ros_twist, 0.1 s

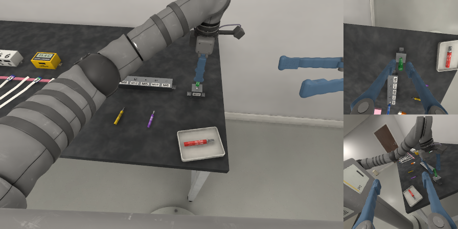R 387 -248 295, 9 98 -19, 92 -15 -35, 124. L 577 -80 114, 0 0 -100, -99 13 0, 30. Camera 91 2 565, 56 2 -83, 3 -100 0

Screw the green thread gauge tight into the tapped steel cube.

right_twist: {linear: {x: 0.000, y: 0.000, z: 0.000}, angular: {x: 0.00, y: 0.00, z: 0.00}}
right_gripper: {position: 0.124}
left_twist: {linear: {x: 0.001, y: -0.001, z: 0.026}, angular: {x: 0.00, y: 0.00, z: 0.00}}
left_gripper: {position: 0.032}
